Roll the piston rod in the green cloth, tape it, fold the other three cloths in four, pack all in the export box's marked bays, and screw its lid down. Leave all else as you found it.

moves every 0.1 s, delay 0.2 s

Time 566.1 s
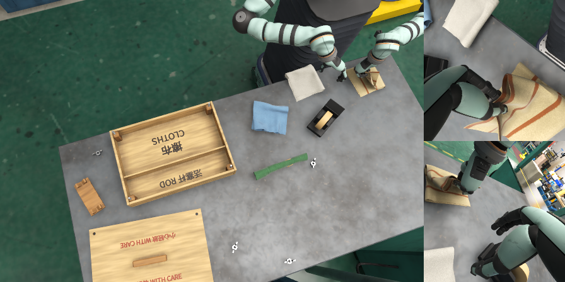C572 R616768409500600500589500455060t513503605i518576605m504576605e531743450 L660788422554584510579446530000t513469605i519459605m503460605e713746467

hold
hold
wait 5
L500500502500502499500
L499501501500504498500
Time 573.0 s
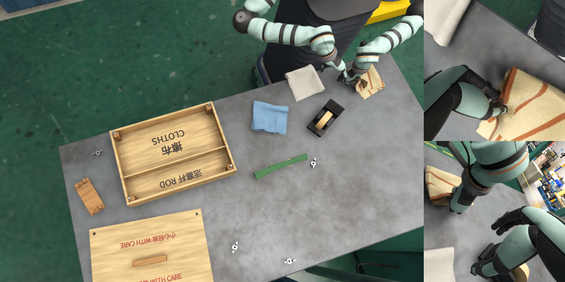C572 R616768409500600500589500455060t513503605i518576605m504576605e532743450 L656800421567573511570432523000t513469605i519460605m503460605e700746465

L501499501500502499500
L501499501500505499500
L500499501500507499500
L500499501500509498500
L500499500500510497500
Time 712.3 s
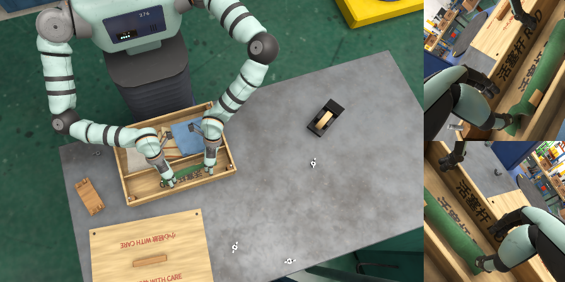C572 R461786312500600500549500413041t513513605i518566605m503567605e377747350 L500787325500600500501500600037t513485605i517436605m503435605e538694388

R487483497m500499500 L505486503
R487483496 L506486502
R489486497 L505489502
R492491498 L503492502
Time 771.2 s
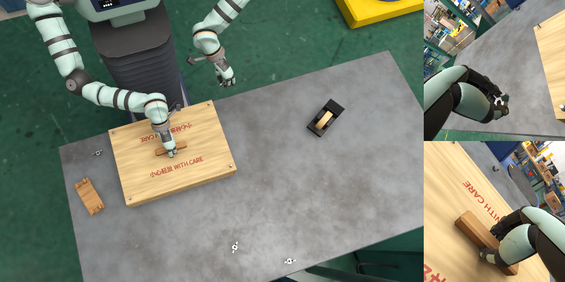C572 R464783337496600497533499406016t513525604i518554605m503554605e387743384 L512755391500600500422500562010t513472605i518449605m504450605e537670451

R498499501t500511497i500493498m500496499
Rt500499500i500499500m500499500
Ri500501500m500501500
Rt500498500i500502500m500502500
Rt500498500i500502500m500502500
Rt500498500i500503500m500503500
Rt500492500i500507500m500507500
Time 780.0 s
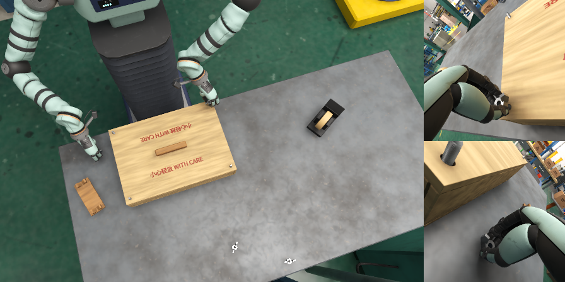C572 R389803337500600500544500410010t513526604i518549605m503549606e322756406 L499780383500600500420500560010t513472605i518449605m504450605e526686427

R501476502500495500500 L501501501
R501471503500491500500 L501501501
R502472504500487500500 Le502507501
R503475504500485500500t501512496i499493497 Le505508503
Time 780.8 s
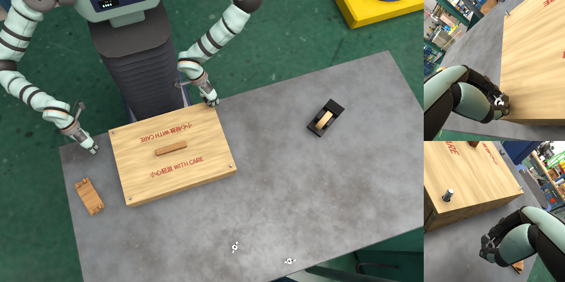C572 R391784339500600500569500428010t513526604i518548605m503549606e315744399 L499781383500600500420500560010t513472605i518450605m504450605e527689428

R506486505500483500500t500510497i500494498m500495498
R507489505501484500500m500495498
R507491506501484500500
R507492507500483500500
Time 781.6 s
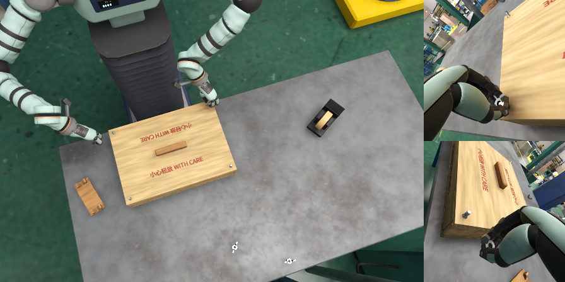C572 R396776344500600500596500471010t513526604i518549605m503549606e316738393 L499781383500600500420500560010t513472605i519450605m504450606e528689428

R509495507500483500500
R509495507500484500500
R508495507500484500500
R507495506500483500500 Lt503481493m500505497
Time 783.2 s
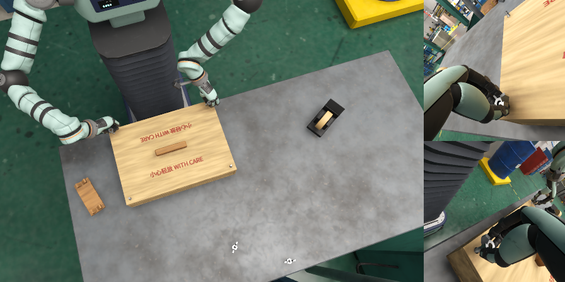C572 R408778353500600500579500561010t513526604i518549605m503549606e335737381 L499781383500600500420500560010t513472605i519450605m503451605e527689428

hold
hold
R501499501
R501500501 L500500501
R500501501
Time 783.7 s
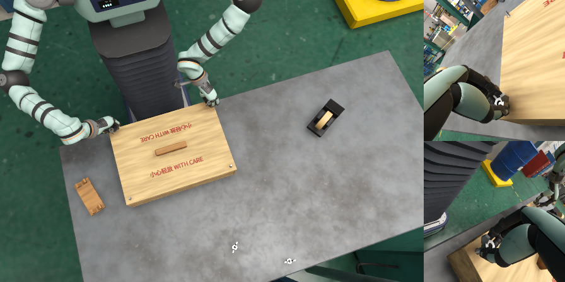C572 R408778353500600500578500562010t513526604i518549605m503549606e335738381 L499781383500600500420500560010t513472605i519450605m503451605e527689428

R500501501 L501500501
R500502501
R500502501e503505502 L500500501
R500502501
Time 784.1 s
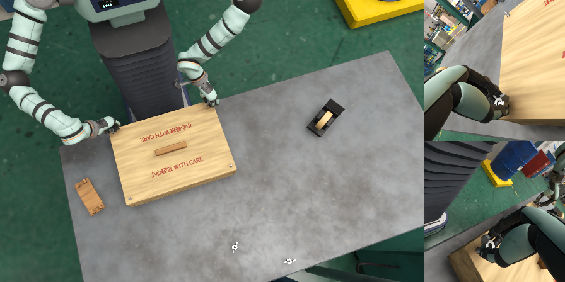C572 R408779353500600500578500562010t513526604i518549605m503549606e335738381 L499782383500600500420500560010t513472605i519450605m503451605e527689428

R500502501
R500502501 L501499501
R500502501
hold
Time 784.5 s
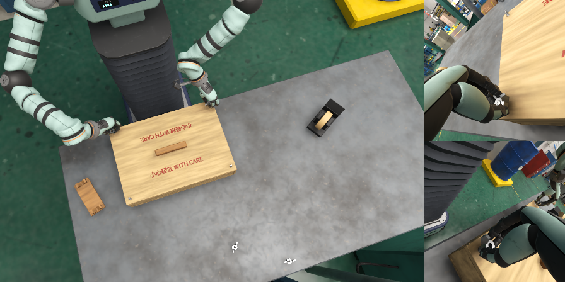C572 R408780353500600501578500562010t513526604i518549605m503549606e336740382 L499782383500600500420500560010t513472605i519450605m503451605e527689427

R501500501
hold
hold
hold
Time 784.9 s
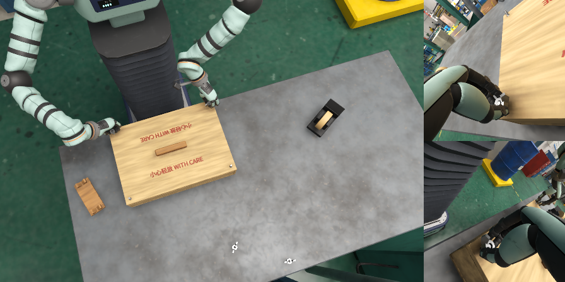C572 R408782353500600501578500562010t513526604i518549605m503549606e336740382 L499782383500600500420500560010t513472605i519450605m503451605e527689428

L501500501
R500499501
R500500501
R501501501 L501500501
hold
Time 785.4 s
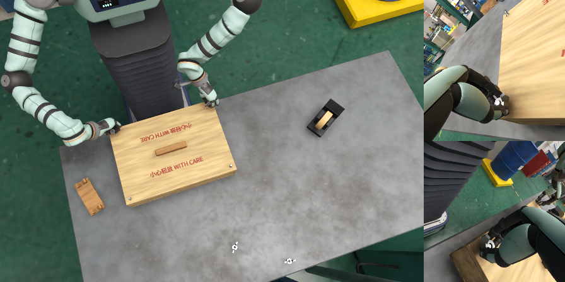C572 R408782353500600500578500562010t513526604i518549605m503549606e336740382 L499782383500600500420500560010t513472605i519450605m503451605e527690427

R500500501
L501500501
hold
hold
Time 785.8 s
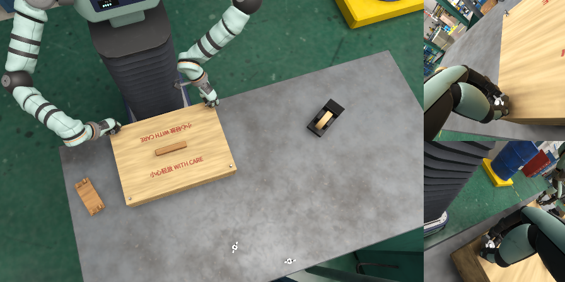C572 R408783353500600501578500562010t513526604i518549605m503549606e336741383 L499783383500600500420500560009t513472605i519450605m503451605e527690427

R501499501 Lt501482493
R501500501
hold
Rt499511497m501494497
Rt499513496i499493497
Rt500514495i499492497m501493497
R500499501500501500500t500515495
R500499501500507500500m500493497 L501500501500507500500
R501499501500514500500 L501500501500514500500
R501499501500517500500 L501499502500517500500
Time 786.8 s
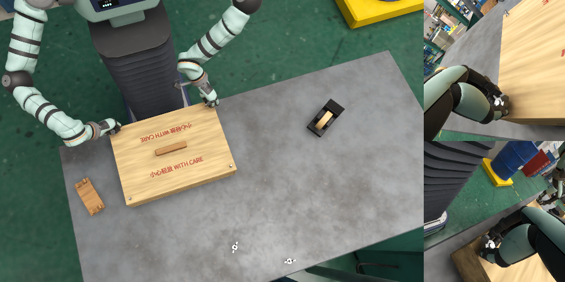C572 R408783353500600500580500560010t513526604i518548605m504549605e335741383 L499783383500600500421500561010t513473605i519450605m503451605e528690428

R501499501499517500500 L501500502500517500500
R501499501499517500500 L501500502500517500500
R501499501500517500500 L501500502500518500500
R501499501500517500500t504515495 L500500502500518500500
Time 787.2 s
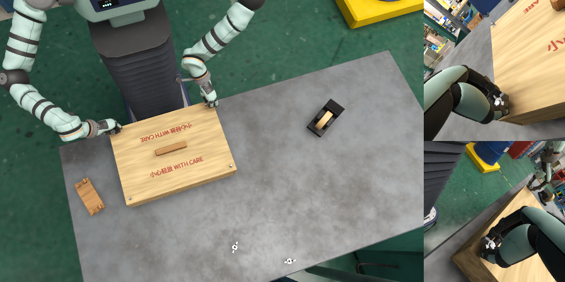C572 R408783353500600500592500539010t511526604i518548605m503549605e330743387 L499783383500600500438500579009t514473605i519450605m503451604e532690433

R501499501500517500500 L500500502500517500500
R501499501500517500500 L501500502500517501500
R500499501500517500500 L501500502500518501500
R500499501500517500500 L501500502500518500500e504497509
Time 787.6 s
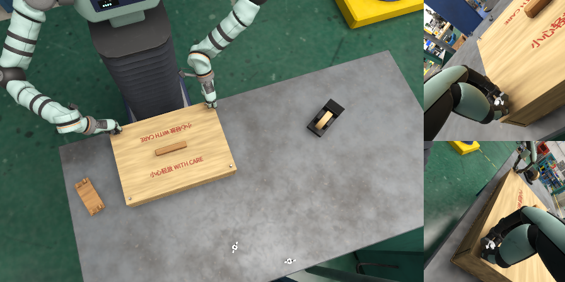C572 R408783353500600500599500514010t511526604i518548605m503549605e326744390 L499783383501600500461500592009t514472605i519449605m503451605e536690438

R500499501500517500500 L501499502500518500500t500482494i498513495m501503499
R500499501500517500500e497506508 L500499502500517500500
R500499501500517500500 L501500502500517500500
R501499501500517500500 L501500502500518500500
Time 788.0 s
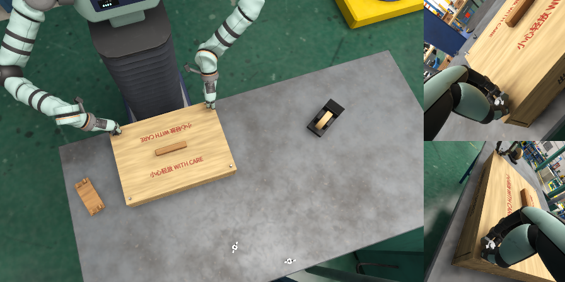C572 R408783353500600500599500487010t511526604i518548605m503549605e324745393 L499783383500600500487500599010t514472605i518449606m504451605e538688442

R500499501500517500500 L501500502500518500500
R500499501499517500500 L501500502500517500500
R500499501499517500500 L501500502500517500500t498483494
R500499501500517500500t505515495 L501500502500517500500
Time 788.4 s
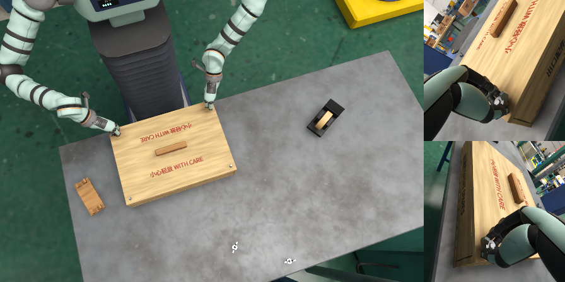C572 R408783353500600501593500462010t511526604i518548605m503549605e322747395 L499783384500600500513500599010t514472605i517448606m504450605e539686444

R500499501500517500500 L501500502500518500500
R500499501500517500500 L501500501501518500500
R500499502500517500500 L501499502501517500500
R500499502500517500500 L501499502500517500500
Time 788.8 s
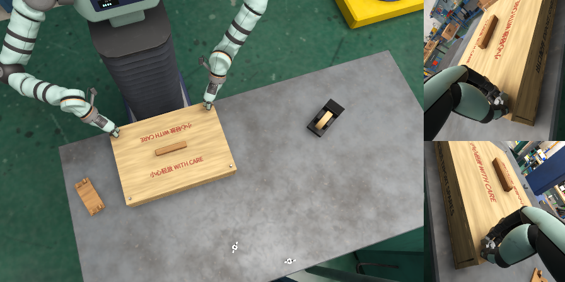C572 R408783353500600500580500440010t512526604i518549605m503549605e323749397 L499783384500600499538500592010t514471605i517448606m504450605e538684444

R500499501500516500500 L501500502500516500500
R501499502500510500500 L501500502500510500500
hold
hold
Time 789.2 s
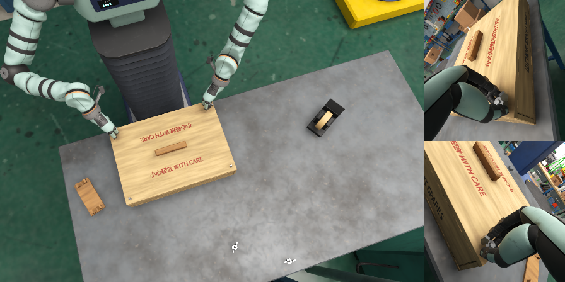C572 R408783353501600500563500422010t513527604i518549605m503549605e326753398 L499783384500600500558500581010t513471605i517448606m504449605e536682442

R500499502500506501500 L501500501500508500500
R500499502500512501500 L501500501500515500500
R501499501500514500500t502514496i499491496m501492496 L501499502500517500500
R501499501500515500500 L501500502500517499500
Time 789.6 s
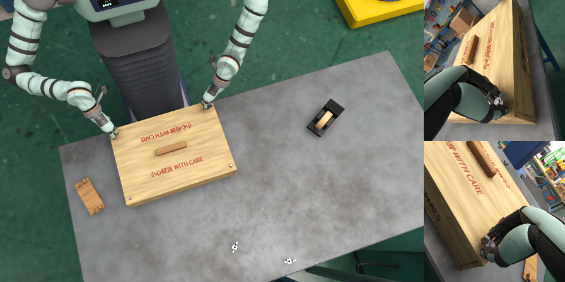C572 R408783353500600500557500418009t513527604i518549605m503549606e327754398 L499783384500600500566501575010t513471605i517448606m504449605e535681440

R500499502500515500500 L501500501500517499500m500506498
R500499502500514500500 L501499501500518500500e496504493
R500499502500514501500 L501499502500518500500
R501499502501515501500 L501500502500517500500
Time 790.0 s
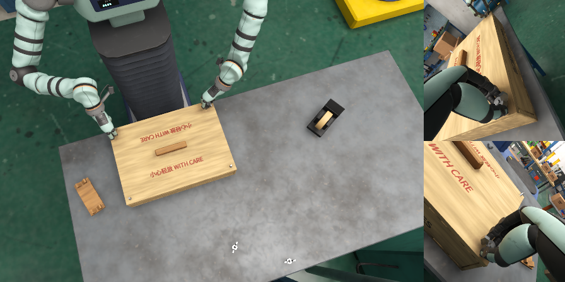C572 R408783353501600500537500407010t513527604i518549605m504549605e332758400 L499783384500600500583500556010t513471605i517448606m504449605e533682437

R501499502501515500500 L501500501500517500500e499509495
R500499502500515500500 L501499501500518500500
R501499502500514500500 L501499502500518499500e498511493
R501499502500514500500 L501500502500517499500
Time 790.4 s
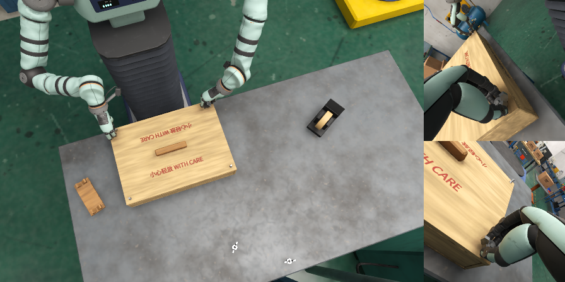C572 R408783353501600500515500401010t513527604i518549605m504550605e339762401 L499783384499600500594501533010t512471605i517448606m504449606e533684435

R500499502500515501500 L501500501500517500500e498511493
R500499502500515501500 L501500501500517500500
R501499502500514500500 L501499501500517500500
R501499502500514500500 L501499501500518500500t500485495m501507497
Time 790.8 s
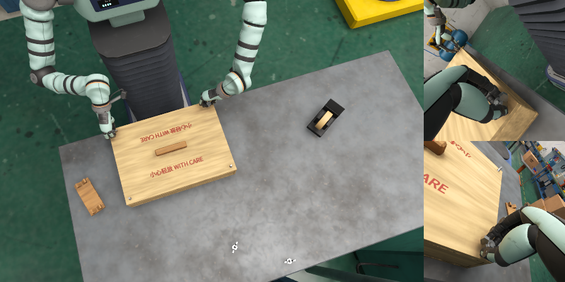C572 R408783353500600500493500400010t513527604i518549605m504550605e347767404 L499783384499600500600501507010t512471605i517448606m504449606e532688433

R501499502500515500500 L501500501500518500500
R501499502500515501500 L501500501500517499500
R501499502500514501500 L501499502500517499500
R501499502500514500500 L501499502500517500500
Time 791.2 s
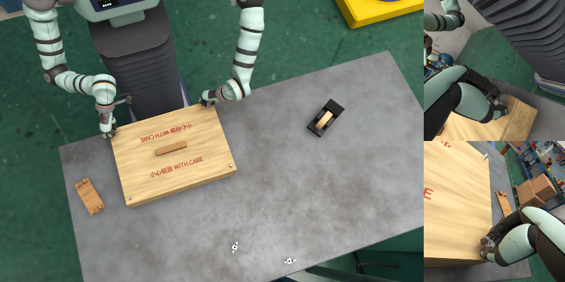C572 R408783352501600500471500404010t513527604i518549605m504550605e357771409 L499783383499600500598501481010t512471605i517448606m504449606e528690428

R500499502501515500500e523504507 L501500501500518500500
R500499502501515500500 L501500501500518500500
R501499502500514501500 L501499501500517499500t502484495m500507497
R501499502500514501500 L501499501500517499500
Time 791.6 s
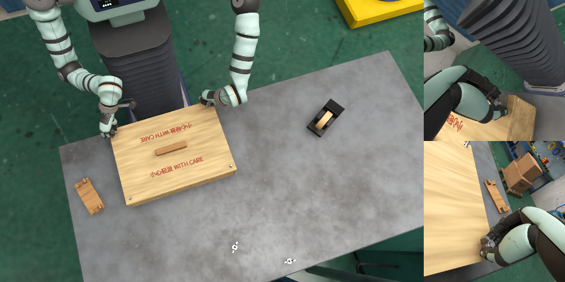C572 R408783352501600500450501413010t513527604i518549605m504549605e368773413 L499783383499600500590501456010t512472605i517449605m504449606e524692424

R501499502500514500500 L501500501500517500500e492509492
R501499502500514500500 L501500501500517500500
R501499502500515500500e519496503 L501499501500518500500
R501499502500514500500t501514495i499491497 L501499501500517499500
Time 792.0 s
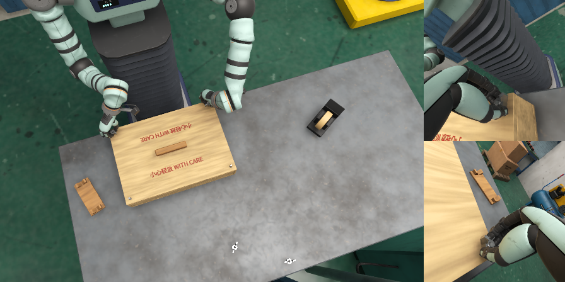C572 R408783352501600500433500426010t513527604i518549605m504549605e378773417 L499783383499600500576501435010t512472605i517449605m504449605e521693421

R501499502500508500500 L501499501499510499500
hold
L501499502500501500500
hold
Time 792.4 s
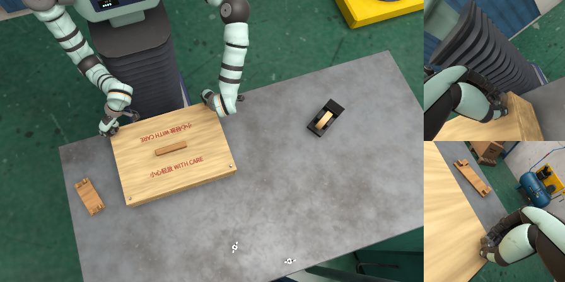C572 R408783352501600499421500438010t513527604i518550605m504549605e382772418 L500783383500600500562500422010t512471605i517449605m504449605e518693419

hold
R501497502 L501497501
R501495502 L501496501
L501496502
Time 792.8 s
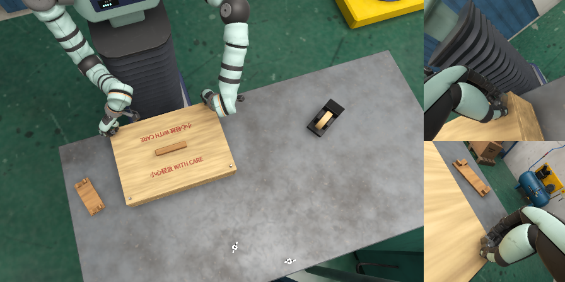C572 R408783352500600499421500438010t513527604i517550605m504549605e383772418 L499783383500600500562501421010t512472605i517449605m504449605e518693419

hold
hold
Rt500507498i500495498m500496498 L501497502t501492498i500507498m500504499
R501497501t500499500i500499500m500499500 L501498501t500499500i500500501m500501500
Ri500501500m500501500 Lt500501500i500499500m500499500
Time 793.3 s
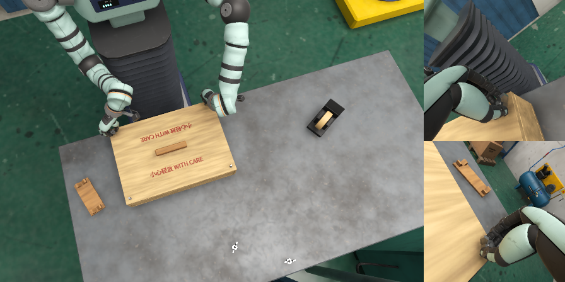C572 R408782352501600500422500438010t513527604i517550605m504550606e383772418 L500782383500600500562501421010t512472605i517449606m504449606e518693419

R500498502t500499500i500502500m500501500 Lt500502500i500499500m500498500
Rt500498500i500502500m500502500 Lt500502499i500498499m500498499
Rt500497500i500502500m500502499 Lt500503499i500498499m500498499
Rt500491500i500509500m500510499 Lt500508499i500492499m500492499
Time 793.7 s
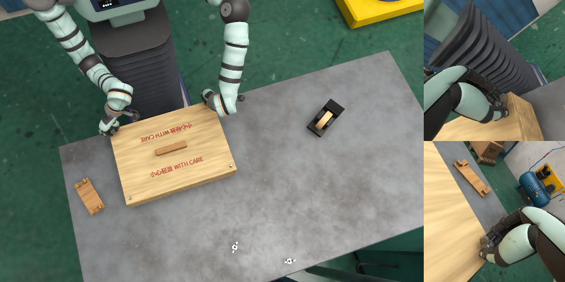C572 R409782353501600500422500438015t513525604i518553605m503553606e383772418 L500782383500600500562500421015t512474605i517446606m503446606e518693419

Rt500493500i500510499m500512498 Lt501509500i500491500m501489499
Ri500507499m500509499 Li500494500
Ri500503500m500503500 Lm500497500
Rm500499501 Lm500501500
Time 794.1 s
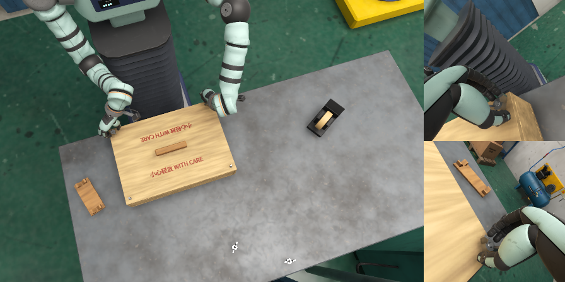C572 R409782353501600500422500438031t513518604i518561605m503563605e383772418 L500782383500600500562500421032t512482604i518438605m504437605e518693419

Lm499503500
L498498501m500502500
R498499501
hold
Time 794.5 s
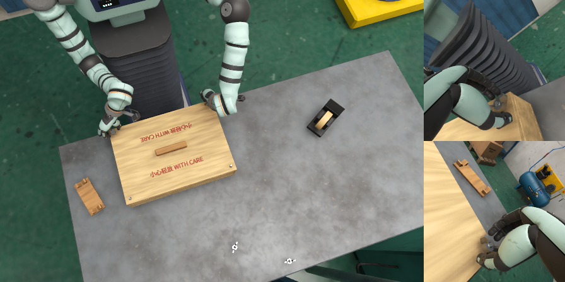C572 R409782353501600500422500438032t513517604i518562605m503562605e383772418 L500782383500600500562500421032t513483605i518438605m503438605e518693419

hold
hold
R499493500 L499493501
R499486500 L499486501500499500500
R499482501500497500500 L499482501500496500500
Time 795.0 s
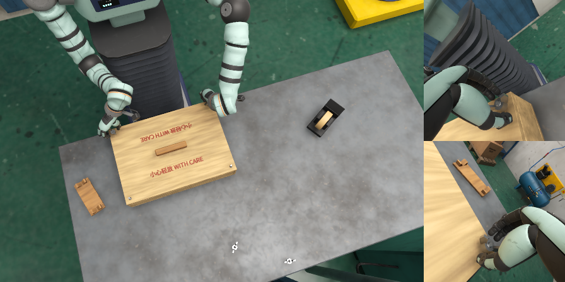C572 R408782353500600500422500438032t513517604i518562605m503562605e383772418 L500782383500600500562500421032t513483605i518438605m504438605e518692419

R500481502500492500500 L499481502500492500500
R500486502499488501500 L499486501500487500500
R499492501499485501500 L498492501500484501500
R498496500499483500500 L499496501500482501500
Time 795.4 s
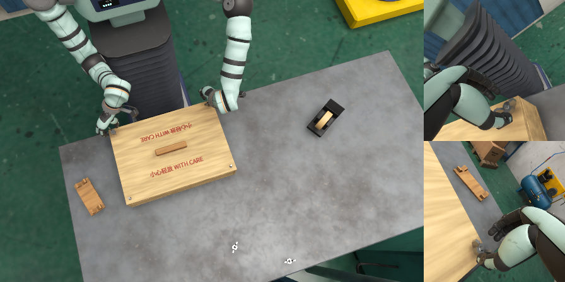C572 R408775353501600500427500432032t513517604i518562605m503562605e385771418 L500775383500600500569500427032t513483605i518438605m504438605e521688422

R499497500500482499500 L499497501500482501500
R499498501500483500500 L499497501500482501500
R499498501499483500500 L499498501500482501500
R499498501499483500500 L499498501500482501500
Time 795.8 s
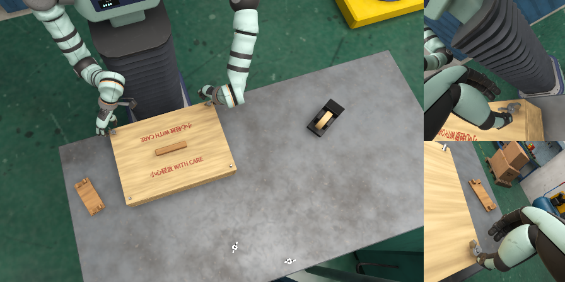C572 R408774353500600499450499414032t513517604i518562605m503562605e374772415 L500774383498600500587501451032t513483605i518438605m504438605e526687427

R499498501500483500500 L499498501500482501500
R499498501500483499500 L499498501500481501500
R498498501499483499500e467492485 L499498501500482501500
R498498501499483500500 L499498501500482500500
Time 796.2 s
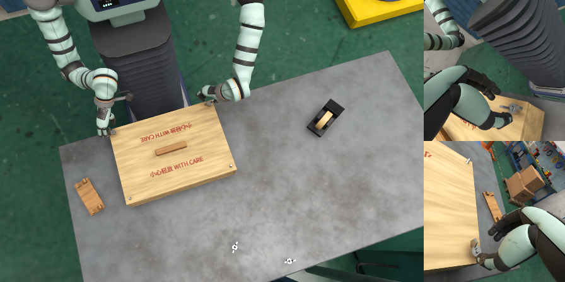C572 R408774353500600498474498403032t513517604i518562605m503562605e362772410 L500774383497600500597503478032t513483605i518438605m504438605e531686432

R499498501500483500500 L499498501500482500500
R499498501500483500500e471487487 L499498501500482501500
R499498501499483499500 L499498502500482501500
R499498501499483499500 L499498501500482501500
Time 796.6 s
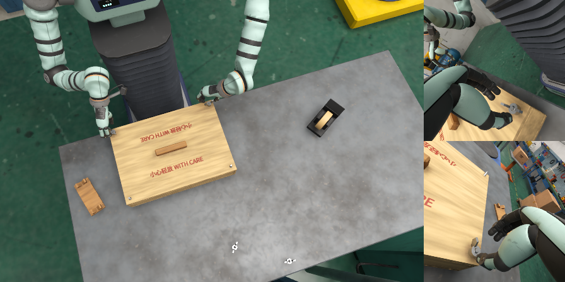C572 R408774353500600497497497400032t513517604i518562605m503562605e348767404 L499773383497600499600503502032t513483605i518438605m504438605e534685437

R499498501500483500500 L499498501500482501500
R500498501500484500500 L499498501500482501500
R500498501499484499500 L500498501499482501500
R500498501499483499500 L500498501499482500500
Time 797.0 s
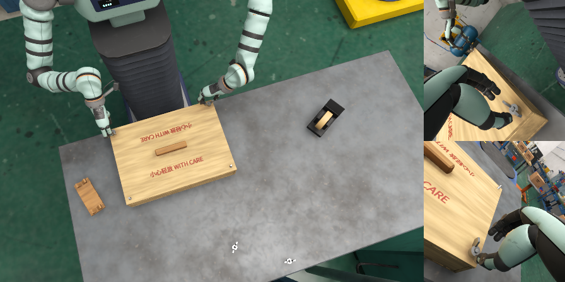C572 R408773353501600496525496403032t513517604i518562605m503562605e338762401 L499773383496600498594505533032t513483605i518438605m504438605e537683442

R499498501500483499500 L500498501499482500500
R499499501500484499500 L499499500499482501500
R500499501499485499500 L499499500499482501500
R501498501499485499500 L500498500499482500500
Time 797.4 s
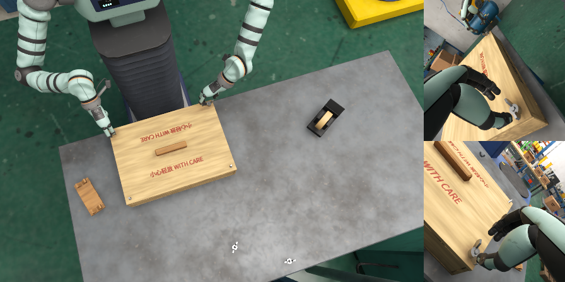C572 R408773353503600496549495413032t513517604i518562605m503562605e331758400 L499773383496600496582506558032t513483605i518438605m504438605e539681446

R500498501499484499500 L500498500499482500500
R500498501500484498500 L500498500499482501500
R500499501500485498500 L500499501498482501500
R501499501499485498500 L500499500498482500500
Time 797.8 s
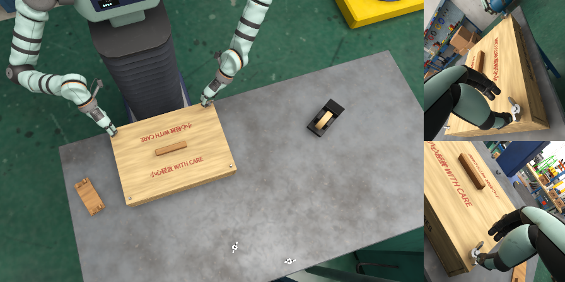C572 R409773353505600496566493425032t513517604i518562605m503562605e326754400 L499773383496600494565507576032t513483605i518438605m504438605e539678448

R501499501499485499500 L500499500499482500500
R501499501499485499500 L500498500498482500500
R500498501499485498500 L500498499498482500500
R501498501500485498500 L500499499498482500500
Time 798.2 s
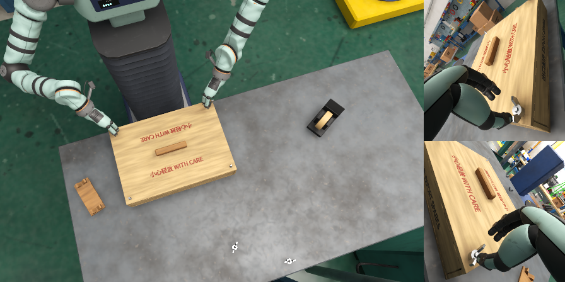C572 R409773353508600496581491443032t513517604i518562605m503562605e323752399 L500773382498600491542509590032t513483605i518438605m504438605e538677448

R501499501500485499500 L500499500498483500500
R501499501499485499500 L500499500499483500500e502509498
R501499501499485498500 L500499500499482500500
R501499501499485498500 L501499501498482500500
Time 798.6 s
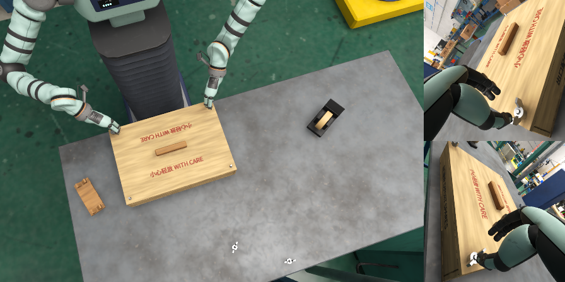C572 R410773353511599498592489463032t513517604i518562605m503562605e322749397 L500773381500599488516512598032t513483605i518438605m504438605e538679447

R501499501499485499500 L500499500498482500500
R501498501500485499500 L500498500498482500500
R501499501500485499500 L500499499498482500500
R501499501499485499500 L500499499498482500500
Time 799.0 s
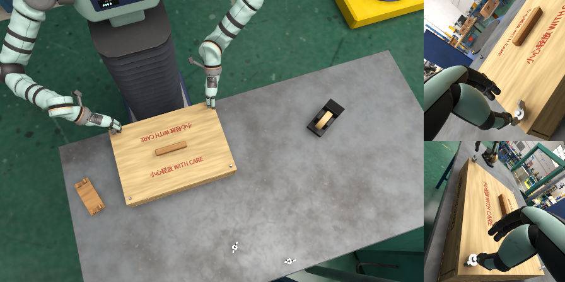C572 R411773353514599500598486485032t513517604i518562605m503562605e323747395 L500773381504599486488514598032t513483605i518438605m504438605e538682444

R501499501499485498500 L500499500498482500500
R501498502500485498500 L500499500498482500500
R501498502500485499500 L500498500499483500500
R501499501499489500500 L500498500499487500500
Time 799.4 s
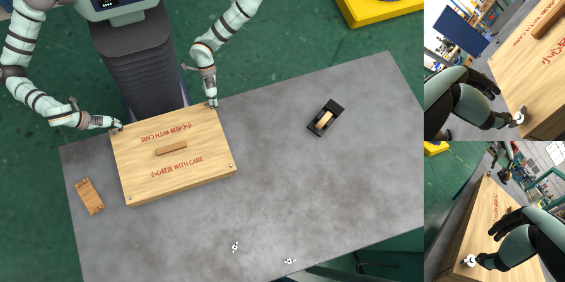C572 R411773353516599502598484508032t513517604i518562605m503562605e326746392 L501773380507599485461516591032t513483605i518438605m504438605e535686438

R500499501499493500500 L500499500499492500500
R500498501 L500499501500496500500
hold
hold
